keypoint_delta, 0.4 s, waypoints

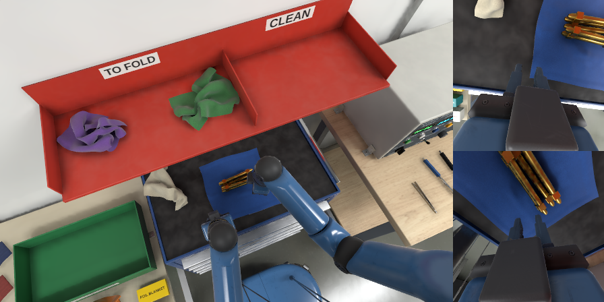R 90 936 321, -6 99 12, 11 -11 99, 28. L -59 942 200, -15 91 39, 93 0 36, 28. Base. Camera 991, -2 90 44, 100 2 0

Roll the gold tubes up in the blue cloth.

R540508470468496532507494519 L512504503500501500500501501
